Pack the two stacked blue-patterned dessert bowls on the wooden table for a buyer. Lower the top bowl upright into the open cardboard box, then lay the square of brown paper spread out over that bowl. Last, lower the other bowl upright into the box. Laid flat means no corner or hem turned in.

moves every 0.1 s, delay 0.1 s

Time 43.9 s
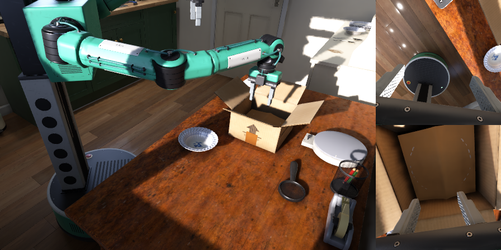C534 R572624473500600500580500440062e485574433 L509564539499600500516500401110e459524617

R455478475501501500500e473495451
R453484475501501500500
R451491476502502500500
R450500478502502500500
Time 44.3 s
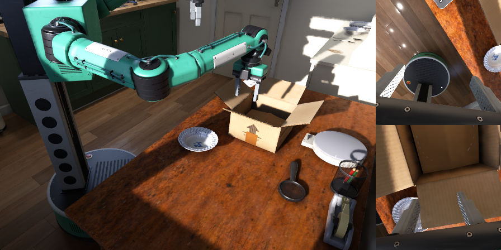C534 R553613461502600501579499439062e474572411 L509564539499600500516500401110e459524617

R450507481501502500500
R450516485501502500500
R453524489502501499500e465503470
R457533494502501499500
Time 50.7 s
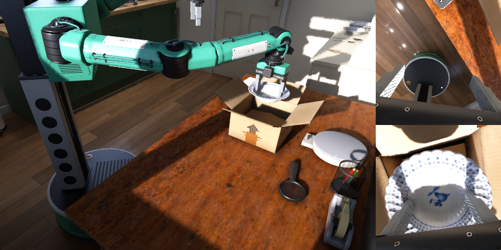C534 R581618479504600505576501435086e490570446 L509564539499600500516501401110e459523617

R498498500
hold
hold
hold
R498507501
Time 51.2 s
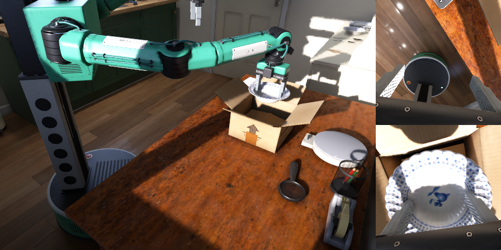C534 R581618479504600505576500435086e490570447 L509564539499600500516501401110e459523617

R498517501
R498530500
R498538500e500516507
R498543500
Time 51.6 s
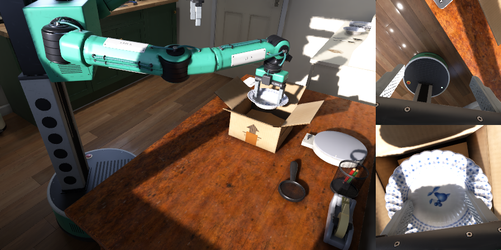C534 R581628479504600505576500435086e490574447 L509564539499600500516500401110e459523617

R498542501
R497537501
R497529501
R498520501
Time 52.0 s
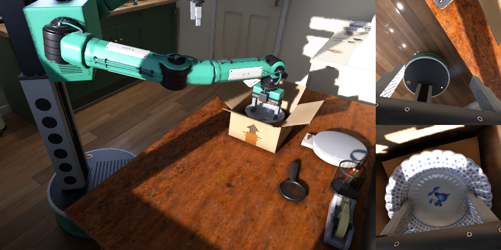C534 R581645479504600505576500435086e489582449 L509564539499600500516501401110e459523617

R498512501
R498507500
R497505500
R498502501
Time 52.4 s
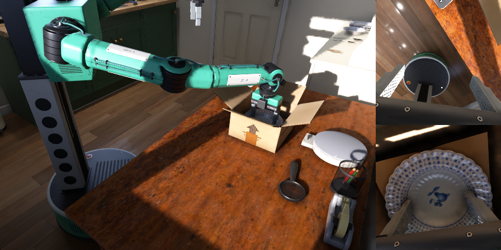C534 R581651479504600505576500435086e489585451 L509564539499600500516501401110e459523617

hold
R498499501
hold
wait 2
R497498500
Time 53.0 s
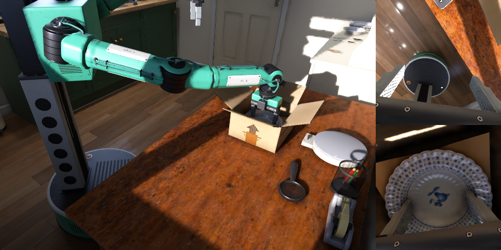C534 R581652479504600505576500435086e489586451 L509564539499600500516501401110e459523617

hold
R497498501
hold
hold
hold
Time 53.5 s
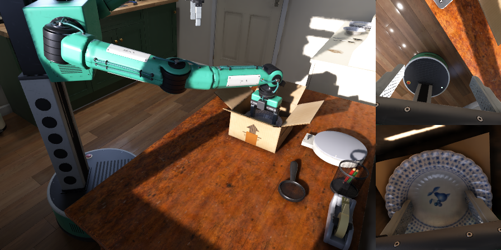C534 R581652479504600505576500435086e489586451 L509564539499600500516501401110e459523617

R498498500500500500487
hold
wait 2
R498498501
R498493501
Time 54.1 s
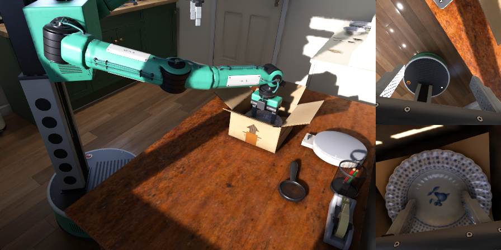C534 R581652479504600505576500435073e489586451 L509564539499600500516501401110e459523617

R497486501
R497474500
R497463500500500500537
R494455500e501478490
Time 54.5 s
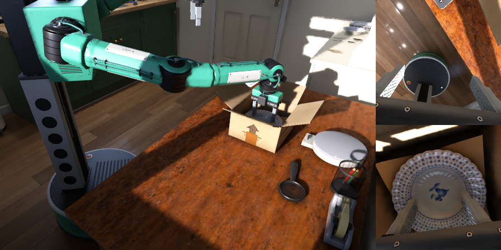C534 R581644478505600505576500435073e489584449 L509564539499600500516501401110e459523617

R489452501
R486449499
R483450500
R482452500
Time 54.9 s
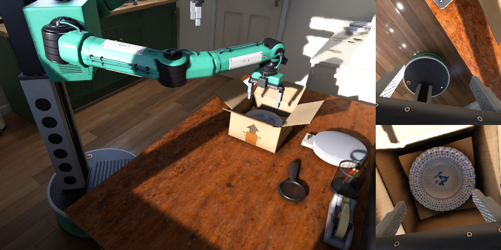C534 R577625478505600505576500435110e488576441 L509564539499600500516500401110e459523617

R482455500
R485463500
R489473501
R493485501
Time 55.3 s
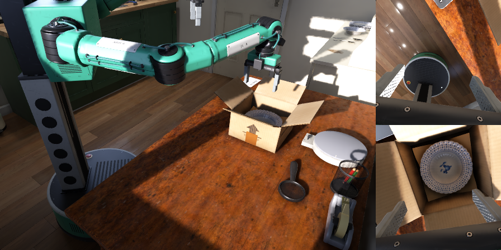C534 R570608478505600505576500435110e486569433 L509564539499600500516500401110e459523617

R496493501
hold
hold
hold
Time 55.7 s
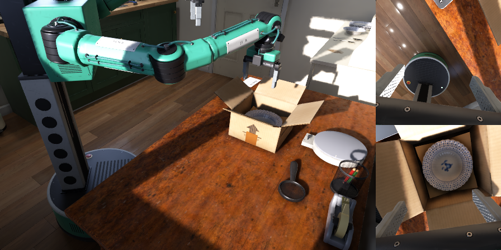C534 R569606478504600505576500435110e486568433 L509564539499600500516501401110e459523617

hold
hold
hold
hold
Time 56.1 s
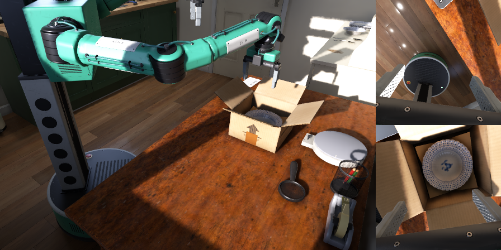C534 R569606478504600505576500435110e486568433 L509564539499600500516501401110e459523617

hold
hold
hold
hold
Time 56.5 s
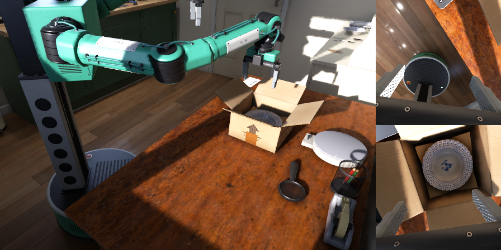C534 R569606478504600505576500435110e486568433 L509564539499600500516501401110e459523617

done
